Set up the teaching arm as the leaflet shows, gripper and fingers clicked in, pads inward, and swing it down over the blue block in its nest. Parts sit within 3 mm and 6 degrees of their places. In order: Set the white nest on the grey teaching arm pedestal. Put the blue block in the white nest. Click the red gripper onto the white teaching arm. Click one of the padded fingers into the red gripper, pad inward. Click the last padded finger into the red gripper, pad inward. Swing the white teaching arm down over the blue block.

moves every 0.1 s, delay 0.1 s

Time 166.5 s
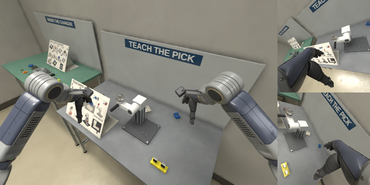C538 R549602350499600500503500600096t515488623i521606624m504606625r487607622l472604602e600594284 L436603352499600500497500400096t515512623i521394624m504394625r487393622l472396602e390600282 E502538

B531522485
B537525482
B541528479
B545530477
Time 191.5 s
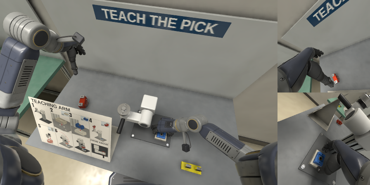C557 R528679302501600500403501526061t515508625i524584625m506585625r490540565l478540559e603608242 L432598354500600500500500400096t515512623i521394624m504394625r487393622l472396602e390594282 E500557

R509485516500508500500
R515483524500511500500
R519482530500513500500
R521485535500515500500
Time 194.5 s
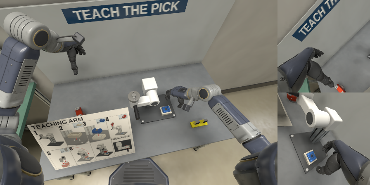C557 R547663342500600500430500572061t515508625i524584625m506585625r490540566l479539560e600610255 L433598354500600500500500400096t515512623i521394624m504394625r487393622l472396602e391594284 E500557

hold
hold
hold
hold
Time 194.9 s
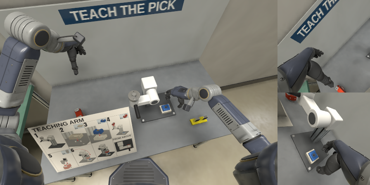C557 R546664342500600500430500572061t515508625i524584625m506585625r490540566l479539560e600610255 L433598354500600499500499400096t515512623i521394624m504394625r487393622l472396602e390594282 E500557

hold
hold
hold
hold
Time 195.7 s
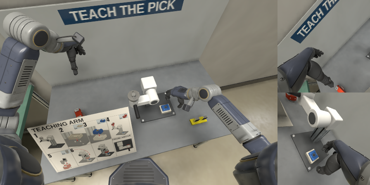C557 R546663342500600500430500572061t515508625i524584625m506585625r490540566l479539560e600610255 L432598354500600500500500400096t515512623i521394624m504394625r487393622l472396602e390594282 E500557

Li502500500m501500500r500546492l502524507
Lm502500500r502561468l506556494
Li502500500r503551450l507561465
Lr502522454l505538452
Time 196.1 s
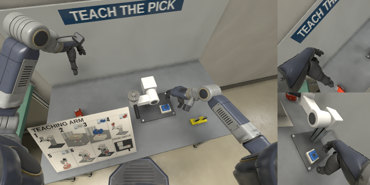C557 R546663342500600500430500572061t515508625i524584625m506585625r490540566l479539560e600610255 L432598354500600500500500400096t515512623i523394624m505394625r488449603l475438606e390594282 E500557

Lr501505475l501510466
Lr500500491l500500488
Lt500499501i500503501m500502500r500500497l501500495
L499502498500502500500t500495501i500506501m500505500
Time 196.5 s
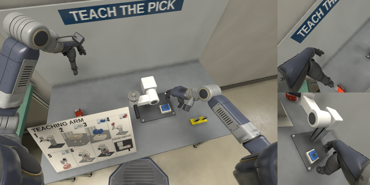C557 R546663342500600500430500572061t515508625i524584625m506585625r490540566l479539560e600610255 L432598354500600500500500400096t515512623i524395624m506394625r490460568l478461563e390594282 E500557

L498505497500505500500t500496501i500505501
L496510495500511500500t500495501i500501500m500501500
L494516494500517500500t500498501i500501500m500502500
L491521492500522500500i500501500
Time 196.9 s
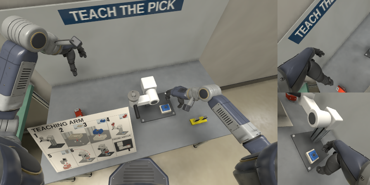C557 R546663342500600500430500572061t515508625i524584625m506585625r490540566l479539560e600610255 L431600353500600499491499400094t515508624i524400625m506398625r490460566l479461560e390596279 E500557

L489525491500525500500i500501500
L489527490500527500500
L490528490501528500500
L489528491501529500500e500506485
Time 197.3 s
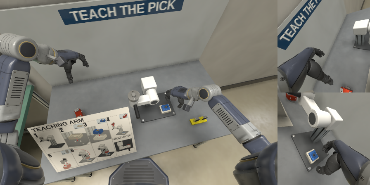C557 R546663342500600500430500572061t515508625i524584625m506585625r490540566l479539560e600610255 L427613349500600499450499413091t515507625i524401625m506400625r490460566l479461560e390605267 E500557

L489527491500529500500
L489527490500528500500
L489528490500528500500
L490528490500528500500
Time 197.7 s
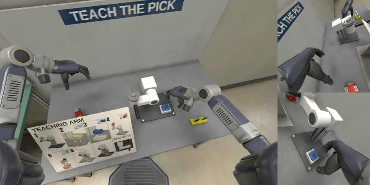C557 R546664342500600500430500572061t515508625i524584625m506585625r490540566l479539560e600610255 L422626345500600500418500442091t515506625i524401625m506400625r490460566l479461560e390606264 E500557

L490527491500528500500
L489527491500529500500
L489527490501529501500
L490527490501528501500e497491512
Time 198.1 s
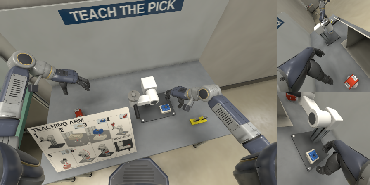C557 R546664342500600500430500572061t515508625i524584625m506585625r490540566l479539560e600610255 L417638342500600500401500483091t515506625i524401625m506400625r490460566l479461560e390604267 E500557

L490527491500528500500
L489527491500528500500
L490527490500528500500
L490527490500529501500
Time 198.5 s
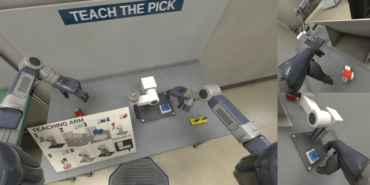C557 R546664342500600500430500572061t515508625i524584625m506585625r490540566l479539560e600610255 L412651338500600500403500526091t515506625i524401625m506400625r490460566l479461560e390601274 E500557

L489527491500529501500
L490527491500528500500
L490527491501528500500
L491524491501526500500
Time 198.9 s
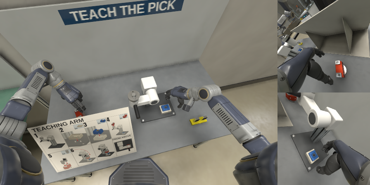C557 R546664342500600500430500572061t515508625i524584625m506585625r490540566l479539560e600610255 L408663334500600500424500565091t515506625i524401625m506400625r490460566l479461560e393599281 E500557

L492521492500522500500e505496513
L494515494500516500500
L496509496500510501500
L499504498500505501500
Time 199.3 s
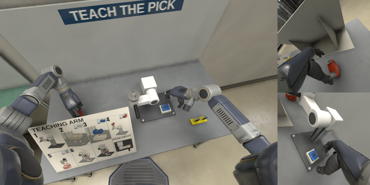C557 R546663341500600500430500572061t515508625i524584625m506585625r490540566l479539560e600610255 L404671331500600500446500584091t515506625i524401625m506400625r490460566l479461560e395598285 E500557

L500501498500502500500
hold
hold
hold
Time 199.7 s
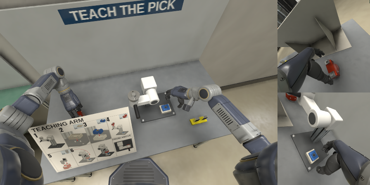C557 R546663342500600500430500572061t515508625i524584625m506585625r490540566l479539560e600610255 L404672331500600500449500586091t515506625i524401625m506400625r490460566l479461560e395598285 E500557

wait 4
L501505499
L501512499
L501518499
L501521499501500500500
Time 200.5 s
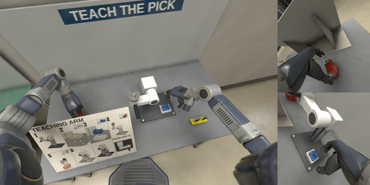C557 R546663342500600500430500572061t515508625i524584625m506585625r490540566l479539560e600610255 L404677331500600500449500586091t515506625i524401625m506400625r490460566l479461560e398599287 E500557

L500521499
L500518499
L501513499
L501508499
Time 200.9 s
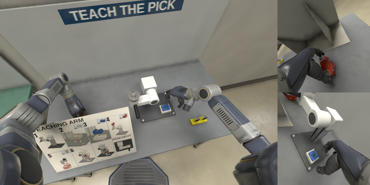C557 R546663342500600500430500572061t515508625i524584625m506585625r490540566l479539560e600610255 L404685331500600500449500586091t515506625i524401625m506400625r490460566l479461560e401600289 E500557

L500504499
hold
hold
Lt499499499
Lt500501500i500504500m500504500
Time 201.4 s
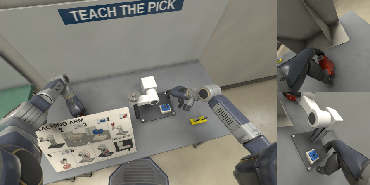C557 R546663342500600500430500572061t515508625i524584625m506585625r490540566l479539560e600610255 L404687331500600500449500586092t515507625i524401625m506400625r490460566l479461560e403601290 E500557

Li500512500m500512500
Lt500502500i500512500m500512500
Li500511500m500512500
Lt500489502i500501500m500501500r500499499
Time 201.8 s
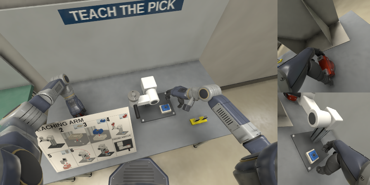C557 R546663342500600500430500572061t515508625i524584625m506585625r490540566l479539560e600610255 L404687331500600500449500586082t515509624i524412625m506411625r490460566l479461560e403601290 E500557

Lt501475502i499505500m500505499r500500497l500500498
Lt501462500i499512500m500511498
Lt501467499i499517500m500516498r500500497l501500497
Lt501471497i499521499m500519497r500500497
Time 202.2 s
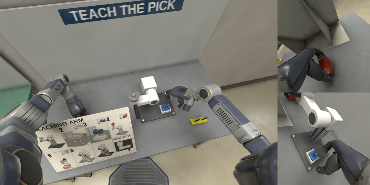C557 R546663341500600500430500572061t515508625i524584625m506585625r490540566l479539560e600610255 L404687331500600500449500586069t516495626i524412626m506411625r490460564l479461558e403601290 E500557

Lr500500497l501499497
Lr500500497
Lr500500497l500500498
Lr500499497l500500498
hold
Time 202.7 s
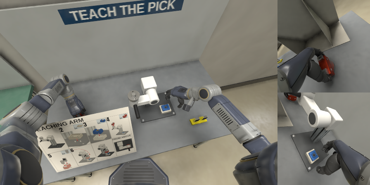C557 R546663342500600500430500572061t515508625i524584625m506585625r490540566l479539560e600610255 L404687331500600500449500586068t515497625i524414626m506413625r490460560l479460554e403601290 E500557

hold
L500499500r500499498l500499498
L499499500
hold
Lr499499499l500499499
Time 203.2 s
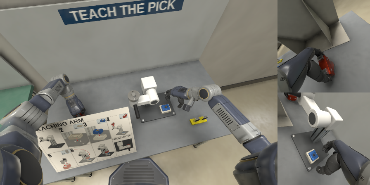C557 R546663342500600500430500572061t515508625i524584625m506585625r490540566l479539560e600610255 L404687331500600500449500586068t515497625i524414626m506413625r490459556l478459551e403601290 E500557

hold
hold
L500493499r500498500l500499500
L501487499
L503485499
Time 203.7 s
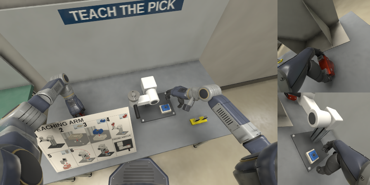C557 R546663341500600500430500572061t515508625i524584625m506585625r490540566l479539560e600610255 L404684331500600500449500586068t515497625i524414626m506414625r490457556l478458551e401600289 E500557

L505483498
L512478498
L520473498e491497492
L528467498e492496494
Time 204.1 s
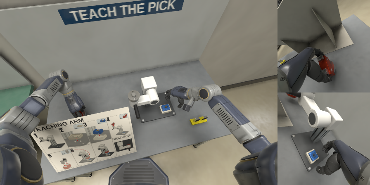C557 R546663341500600500430500572061t515508625i524584625m506585625r490540566l479539560e600610255 L409676331500600501449499586068t515497625i524414626m506414625r490457556l478458551e397600284 E500557

L534462499e495497496
L536460500e495494502
L536460501e492483510
L536460502e492473516
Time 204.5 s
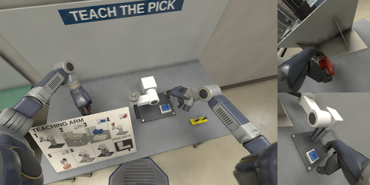C557 R546663342500600500430500572061t515508625i524584625m506585625r490540566l479539560e600610255 L425658331499600501449499586068t515497625i524414626m506414625r490457556l478458551e394596285 E500557

L535459503e494468520
L534459504e498470521
L534459505e503472522
L534458507e507471523
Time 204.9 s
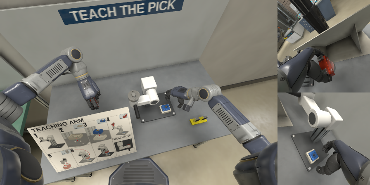C557 R546663341500600500430500572061t515508625i524584625m506585625r490540566l479539560e600610255 L440641333499600500449499586068t515497625i524414626m506414625r490457556l478458551e392583293 E500557

L534458507e511476522
L535460506e515483521
L536462505e516476522
L538464503500502499500e519472523
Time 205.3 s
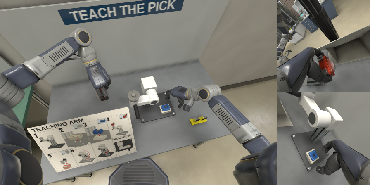C557 R546663341500600500430500572061t515508625i524584625m506585625r490540566l479539560e600610255 L455623336500600500449499586068t515497625i524414626m506414625r490457556l478458551e398573302 E500557

L541468501500504499500e524479522
L544475497500506499500e530487522
L545483493499509500500e534492520
L544492490499512499500e536496518
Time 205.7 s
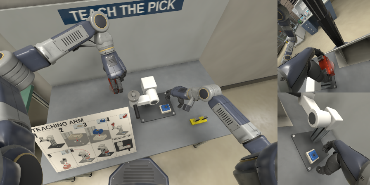C557 R546663341500600500430500572061t515508625i524584625m506585625r490540566l479539560e600610255 L475613336500600499458500591068t515497625i524414626m506414625r490457556l478458551e410566312 E500557

L540500489500513499500e536501515
L530505489500511499500e528502510
L520507491500508499500
L510506494500505499500
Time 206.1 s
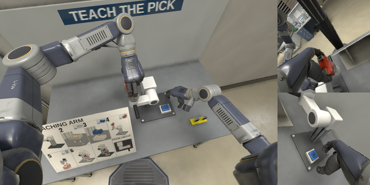C557 R546664341500600500430500572061t515508625i524584625m506585625r490540566l479539560e599610255 L489615332501600499473502596068t515497625i524414626m506414625r490457556l478458551e422566317 E500557

L503504497
hold
hold
hold
hold
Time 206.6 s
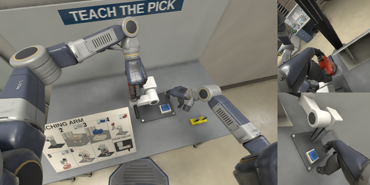C557 R546664341500600500430500572061t515508625i524584625m506585625r490540566l479539560e600610255 L490616331501600498475502597068t515497625i524414626m506414625r490457556l478458551e424567317 E500557

hold
L499499498
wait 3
L499500499
L498502499499500500500
L498503499
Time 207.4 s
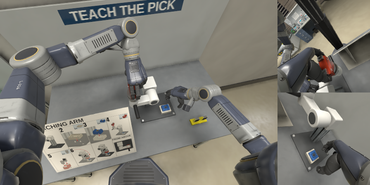C557 R546664341500600500430500572061t515508625i524584625m506585625r490540566l479539560e600610255 L490617331501600498475502597068t515497625i524414626m506414625r490457556l478458551e423568317 E500557

L499503498
L499504498
L499504499
L499503499
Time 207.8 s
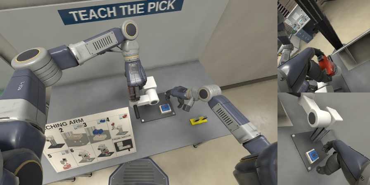C557 R546664341500600500430500572061t515508625i524584625m506585625r490540566l479539560e600610255 L489619331501600497475503597068t515497625i524414626m506414625r490457556l478458551e424569317 E500557

L500503498
L499503499
hold
L499500499
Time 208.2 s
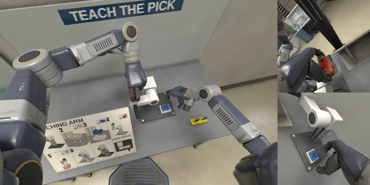C557 R546664341500600500430500572061t515508625i524584625m506585625r490540566l479539560e600610255 L490620331501600497475503597068t515497625i524414626m506414625r490457556l478458551e424570317 E500557

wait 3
L499501499
L499503499
L499506499
L499507499
L499509499
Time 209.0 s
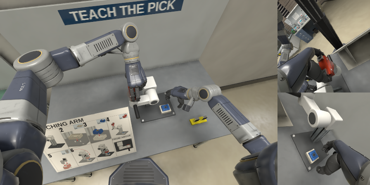C557 R546664342500600500430500572061t515508625i524584625m506585625r490540566l479539560e600610255 L490621331502600498475503597068t515498625i524415626m506414625r490457556l478458551e424570317 E500557

hold
Lt502466497i499514499m500513498
hold
hold
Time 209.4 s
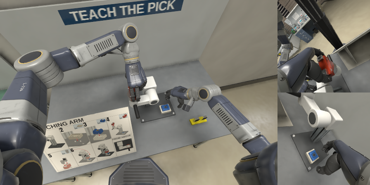C557 R546664342500600500430500572061t515508625i524584625m506585625r490540566l479539560e600610256 L490621332502600498475503597068t515497625i524414626m506414625r490457556l478458551e424570317 E500557

L499502499
L499496498
L499494498e499493501
L499493498e501493502
L499493498
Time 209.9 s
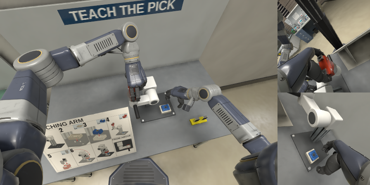C557 R546663341500600500430500572061t515508625i524584625m506585625r490540566l479539560e600610254 L490620331501600497475503597068t515497625i524414626m506413625r490457556l478458551e424569316 E500557

hold
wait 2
L498497498t501483500i499508500m500508499
L498499498t501500500i500501500m500501500
L498499498t500501500i500498500m500498500
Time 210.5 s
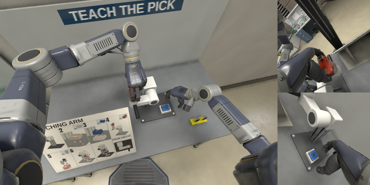C557 R546663341500600500430500572061t515508625i524584625m506585625r490540566l479539560e600610254 L490620331501600497475503597069t515497625i524414626m506413625r490457556l478458551e424569316 E500557

Lt500502500i500497500m500497500
L499498499t500503500i500496500m500496500
L499498499t500506500i500492500m500491500r500501502l500501501
Li500493500r500502506l501502505
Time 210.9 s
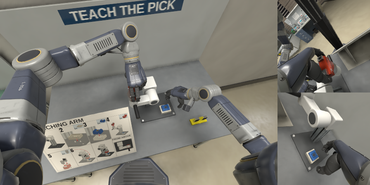C557 R546663341500600500430500572061t515508625i524584625m506585625r490540566l479539560e600610255 L489620331501600497475503597077t515501625i524410626m506409626r490457556l478458551e424569317 E500557

Lt500502500i500495500r500501504l500501503
Li500498500r500503504l501502505
Lr500502504l501501504
R500499499t500504500i500496500m500496500 L500498499r500501504
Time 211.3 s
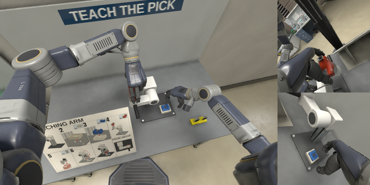C557 R546663341500600500430500572061t515508625i524584625m506585625r490540566l479539560e600610255 L489620331501600498475503597087t515505625i524403626m506403626r490459561l478460555e424569317 E500557

R505500498500502500500t500512500i500488500m500488500 L500491499r500499503
R512502497500505500500i500488500m500488500 L499483498r500500502l500500502
R521504495500508500500t500511500i500490500m500490500 L498483498
R529506492500511500500t500503500i500495500m500495500 L497486499500498500500r500500501
